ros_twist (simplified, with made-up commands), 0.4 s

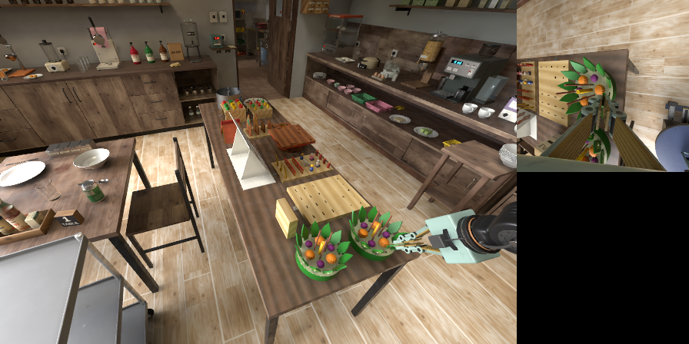R 670 93 123, 28 35 -89, -57 -69 -45, 4. Base. Camera 49 260 788, 62 45 -64, 59 -80 0

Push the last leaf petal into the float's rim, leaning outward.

twist: {linear: {x: 0.000, y: -0.002, z: -0.035}, angular: {x: 0.01, y: -0.01, z: -0.01}}
gripper: {position: 0.006}
cmd_vel: {linear: {x: 0.000, y: 0.000}, angular: {z: 0.000}}
